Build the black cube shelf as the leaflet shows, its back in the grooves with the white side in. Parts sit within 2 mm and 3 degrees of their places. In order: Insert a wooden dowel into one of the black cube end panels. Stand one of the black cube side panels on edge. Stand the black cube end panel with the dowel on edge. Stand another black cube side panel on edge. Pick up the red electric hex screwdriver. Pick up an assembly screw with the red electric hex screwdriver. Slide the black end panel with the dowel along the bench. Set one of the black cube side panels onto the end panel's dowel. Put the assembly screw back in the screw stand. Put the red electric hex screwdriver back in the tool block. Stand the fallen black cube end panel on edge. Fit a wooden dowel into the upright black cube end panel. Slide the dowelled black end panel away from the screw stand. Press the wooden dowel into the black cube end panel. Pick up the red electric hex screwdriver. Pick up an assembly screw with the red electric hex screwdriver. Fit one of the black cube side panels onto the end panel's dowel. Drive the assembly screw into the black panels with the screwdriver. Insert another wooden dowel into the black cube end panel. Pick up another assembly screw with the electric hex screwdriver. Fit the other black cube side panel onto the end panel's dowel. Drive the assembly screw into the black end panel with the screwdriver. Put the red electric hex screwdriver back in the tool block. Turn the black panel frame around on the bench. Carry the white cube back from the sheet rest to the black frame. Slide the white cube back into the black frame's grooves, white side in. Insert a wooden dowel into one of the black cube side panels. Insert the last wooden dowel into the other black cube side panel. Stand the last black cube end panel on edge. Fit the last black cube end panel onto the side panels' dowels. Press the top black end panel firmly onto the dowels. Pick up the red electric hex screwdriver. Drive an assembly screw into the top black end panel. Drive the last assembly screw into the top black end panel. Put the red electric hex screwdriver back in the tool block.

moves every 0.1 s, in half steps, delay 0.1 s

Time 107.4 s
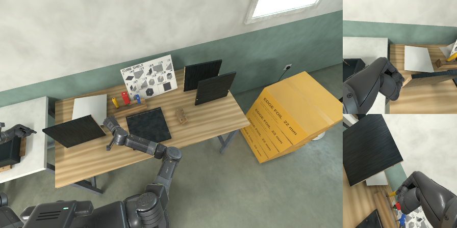C560 R400761386489580559423456546000t521544581i518548625m506544574r490541566l478539560e499747322 L292745361562577515548477415000t521456580i518455624m506456575r490460566l478462560e301718262

R521524486534482484500 L500490497
R523526488534484484500 L501492498
R523526488534482484500 L503492497
R523526488535482482500 L501490498
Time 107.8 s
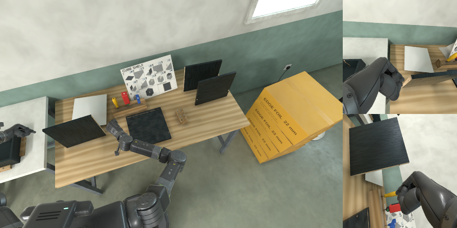C560 R404766384490563577413457524000t521544581i518548625m506544574r490541566l478539560e505749318 L291744361562577515548477415000t521456580i518455624m506456575r490460566l478462560e301717261

R523524488535482482500 L500490497
R523524488534484484500 L500490497
R524524489534484484500 L501490498
R523526490534484484500 L501490498
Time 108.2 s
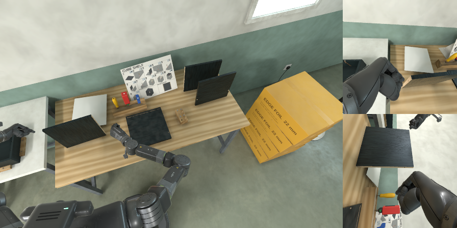C560 R408771382486546588406465504000t521544581i518548625m506544574r490541566l478539560e511752312 L291742361562577515548477415000t521456580i518455624m506456575r490460566l478462560e301716262

R523526490534482484500 L501490498
R522524489534482484500 L501492496
R522524489534482484500 L500492497
R522524489534484484500 L500490497
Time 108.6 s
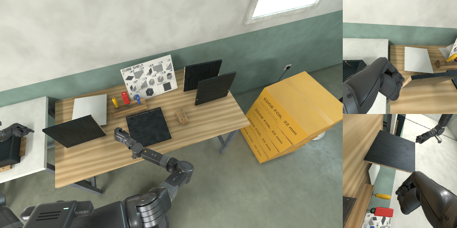C560 R412775381480527594404477486000t521544581i518548625m506544574r490541566l478539560e514757305 L291741361562577515548477415000t521456580i518455624m506456575r490460566l478462560e301716262

R523524490534484484500 L500490497
R523524490534484484500 L500490497
R522522492530486485500
R518516494522490489500 L501494498
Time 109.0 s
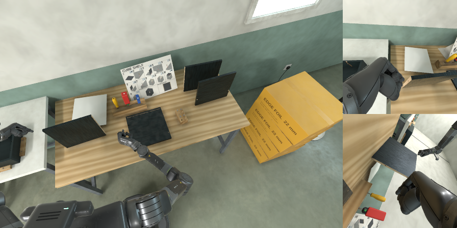C560 R415779379471508595404492471000t521544581i518548625m506544574r490541566l478539560e511768290 L290740361562577515548477415000t521456580i518455624m506456575r490460566l478462560e301715262

R511508496512494494500
L503496500
hold
hold
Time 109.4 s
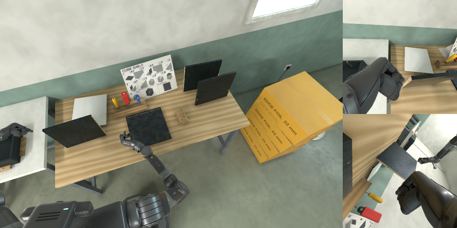C560 R417782378466500594406500466000t521544581i518548625m506544574r490541566l478539560e506774283 L290740361562577515548477415000t521456580i518455624m506456575r490460566l478462560e301715262

hold
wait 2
Rt500500507i499509502m500500504r500499501
Rt498492529i499528505m499501521r500498513l500498506
Rt496468542i500543503m498522542r499509538l500500526
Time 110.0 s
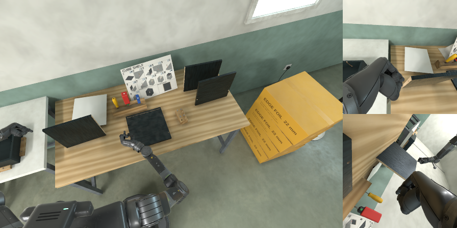C560 R417781378466500594406500466000t521544586i517552626m506543577r490540568l478539560e506774283 L290740361562577515548477416000t521456580i518455624m506456575r490460566l478462560e301715262

Rt495450533i503546498m498555543r498546552l497525546
Rt497455513i503528496m499552526r498564538l493555538
Rt499473499i503518496r499546515l494557515
R503498500m500517500r500522499l499536497
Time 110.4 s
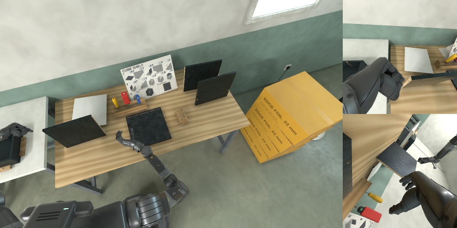C560 R417781378466500594406500466086t515495625i519597627m504594625r488591624l473577610e506774283 L290739361562577515548477415000t521456580i518455624m506456575r490460566l478462560e301715262

Rr500511498l501516495
Ri501503499
Rl500505497
Rl499503498
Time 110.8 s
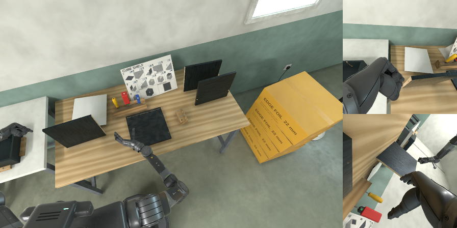C560 R417781379466500594406500466096t516488623i521604625m504606625r488607622l473601604e506774283 L290739361562577515548477415000t521456580i518455624m506456575r490460566l478462560e301715262

hold
B501500500
B508497500
B520491499
B535485499
B546480499
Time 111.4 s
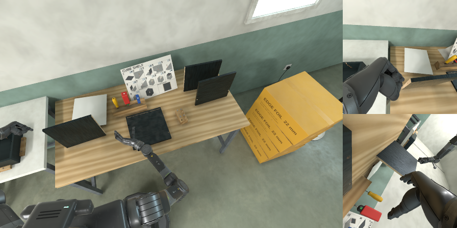C560 R418780382466500594406500466096t516488623i521604625m504606625r488607622l472601604e507774286 L291739364562577515548478415000t521456580i518455624m506456575r490460566l478462560e301715266

B552477499
R501502506500500500500 B551477498
B545480498
B534485499
